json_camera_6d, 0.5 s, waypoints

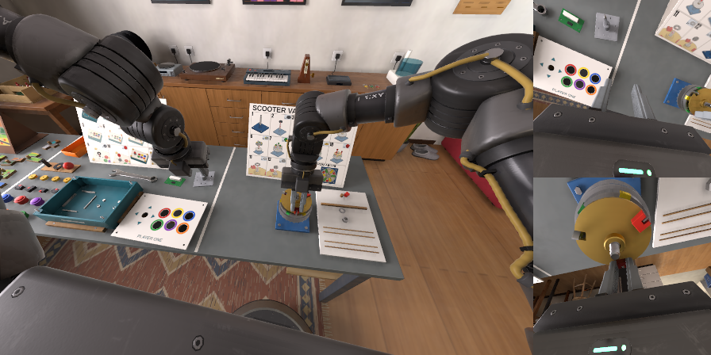R 93 90 543, -4 90 44, 99 9 -8, 15. L -194 -16 496, -1 37 93, 100 -1 1, 36. Base. Camera 592, 0 -67 -75
{"right": {"position": [0.093, 0.090, 0.543], "rotation": [0.111, -0.435, 0.893, 0.993, 0.088, -0.080], "gripper": 0.015}, "left": {"position": [-0.194, -0.016, 0.496], "rotation": [-0.010, -0.929, 0.371, 1.000, -0.006, 0.012], "gripper": 0.036}, "base": [0.000, 0.000, 0.000]}

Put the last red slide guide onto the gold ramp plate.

{"right": {"position": [0.094, 0.085, 0.538], "rotation": [0.111, -0.435, 0.894, 0.993, 0.088, -0.080], "gripper": 0.030}, "left": {"position": [-0.194, -0.016, 0.496], "rotation": [-0.010, -0.929, 0.371, 1.000, -0.006, 0.011], "gripper": 0.036}, "base": [0.000, 0.000, 0.000]}
